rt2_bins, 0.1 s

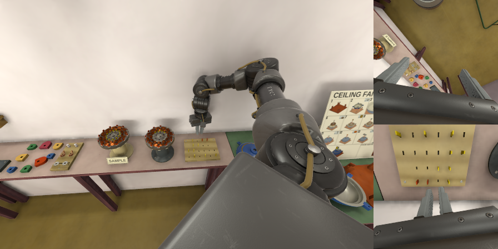R 454 -525 97, -1 1 -100, 49 87 0, 14. L 583 246 498, 0 0 -100, 0 100 0, 110. Base. Head -46 43. Camera 108 -60 693, 51 -53 -68, -72 -69 0

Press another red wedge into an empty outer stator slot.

0 125 125 120 127 127 118 223 128 128 128 128 128 128 0 128 128 128 128 128
